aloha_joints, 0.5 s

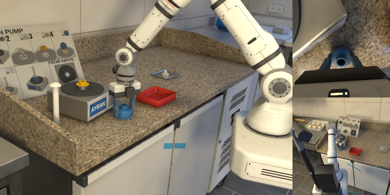R joints 0 37 107 0 36 -140, 577 -4 18, 0 0 -100, -65 -76 0, 56. Torso joints 464. Camera 226 1089 535, 22 -90 -36, -96 -27 7
[0.008, 0.649, 1.870, 0.003, 0.625, -2.447, 0.51, 0.464]

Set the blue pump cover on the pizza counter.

[0.006, 0.654, 1.869, -0.006, 0.627, -2.437, 0.67, 0.463]
